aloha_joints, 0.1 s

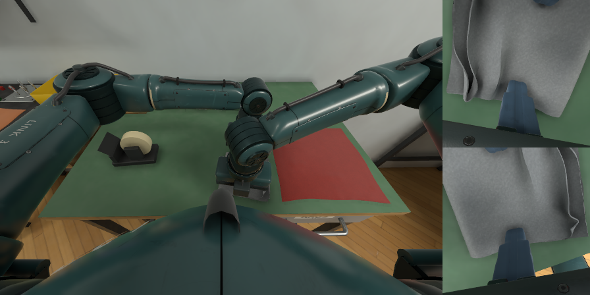R joints 98 22 -105 130 84 -80 118, 291 -51 837, 9 -4 -100, -16 -99 3, 0. L joints 88 3 -95 89 91 -85 -104, 391 -71 836, -5 -1 -100, 17 99 -2, 0. Torso joints 305. Base. Head 0 50. Camera 106 0 1229, 64 0 -77, 0 -100 0
[1.540, 0.061, -1.654, 1.560, 1.589, -1.481, -1.813, 0.00, 1.716, 0.375, -1.834, 2.270, 1.468, -1.391, 2.058, 0.00, 0.305, 0.000, 0.000, 0.000, 0.001, 0.872]

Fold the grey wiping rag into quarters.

[1.537, 0.109, -1.655, 1.606, 1.583, -1.475, -1.738, 0.00, 1.711, 0.353, -1.833, 2.264, 1.460, -1.385, 1.990, 0.00, 0.305, 0.000, 0.000, 0.000, 0.003, 0.872]
